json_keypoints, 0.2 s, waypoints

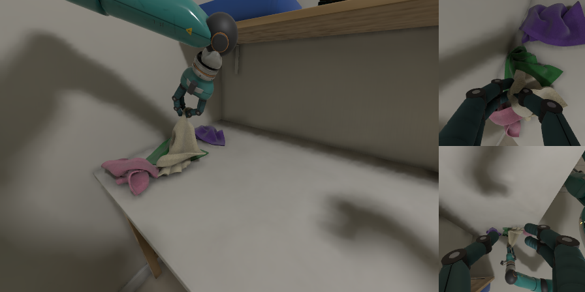R 440 -185 1011, 4 70 -72, -100 5 0, 40, tips 0 -29 145, 12 28 147, -12 28 147. L 503 404 938, 7 63 -78, 34 -75 -57, 0, tips 0 8 146, 12 -4 147, -12 -7 147. Base. Head 34 29. Camera 183 51 1066, 72 50 -48, 57 -82 0
{"right": {"points": [435.7, -268.9, 1097.4, 470.1, -186.8, 1011.5, 410.2, -183.9, 1011.2], "thumb": [0.0, -29.2, 145.4], "index": [11.5, 27.6, 146.8], "middle": [-11.5, 28.0, 146.7]}, "left": {"points": [494.6, 329.3, 1031.6, 506.0, 396.9, 932.6, 499.2, 411.9, 944.0], "thumb": [0.0, 7.7, 146.0], "index": [11.5, -3.7, 146.6], "middle": [-11.5, -6.8, 146.8]}, "base": [0.0, 0.0, 0.000], "head": [0.601, 0.499]}

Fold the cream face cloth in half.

{"right": {"points": [435.7, -268.8, 1097.5, 470.2, -186.8, 1011.6, 410.2, -183.9, 1011.3], "thumb": [0.0, -29.3, 145.4], "index": [11.5, 28.1, 146.7], "middle": [-11.5, 28.1, 146.6]}, "left": {"points": [485.6, 320.7, 1085.1, 504.0, 376.6, 980.0, 494.1, 392.2, 988.6], "thumb": [0.0, -26.6, 122.0], "index": [11.5, 23.4, 130.4], "middle": [-11.5, 21.1, 130.8]}, "head": [0.599, 0.498]}
